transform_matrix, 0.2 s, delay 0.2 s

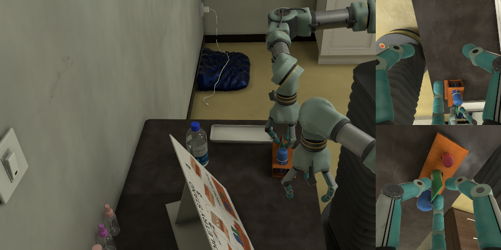R 457 -5 93, -1 3 -100, -95 30 2, 25, tips 0 -21 147, 17 10 147, -18 10 147. L 468 262 149, 0 0 -100, 98 21 0, 80, tips 0 49 147, 41 -24 146, -41 -24 147. Base. Camera 776 1026 978, -2 -80 -60, -99 8 -8
right matrix: -0.300 -0.954 -0.011 0.457 -0.954 0.300 0.027 -0.005 -0.023 0.018 -1.000 0.093; gripper: 0.025; thumb: 0.000 -0.021 0.147; index: 0.017 0.010 0.147; middle: -0.018 0.010 0.147
left matrix: -0.213 0.977 0.002 0.468 0.977 0.213 -0.002 0.262 -0.003 0.001 -1.000 0.149; gripper: 0.080; thumb: 0.000 0.049 0.147; index: 0.041 -0.024 0.146; middle: -0.041 -0.024 0.147
base: 0.000 0.000 0.000

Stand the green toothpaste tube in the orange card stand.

right matrix: -0.300 -0.954 -0.011 0.455 -0.954 0.300 0.027 -0.005 -0.023 0.018 -1.000 0.107; index: 0.018 0.010 0.147
left matrix: -0.213 0.977 0.001 0.468 0.977 0.213 -0.002 0.262 -0.002 0.000 -1.000 0.149; thumb: 0.000 0.048 0.147; index: 0.042 -0.025 0.146; middle: -0.042 -0.024 0.147
